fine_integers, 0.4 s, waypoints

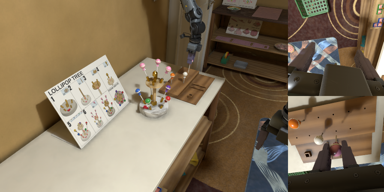R 0 -414 162, 3 -7 -100, -96 -27 -1, 27. L 534 285 309, 0 0 -100, 0 -100 0, 94. Base. Camera 1113 354 814, -56 -60 -57, -73 68 1
-49,-41417,16214,24759,-18701,941,2692,53450,28485,30850,31416,1,2,9400,0,0,0

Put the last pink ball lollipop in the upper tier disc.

10210,-39096,27684,24326,-17793,19,0,53449,28472,30850,31416,1,3,9400,4,1,1
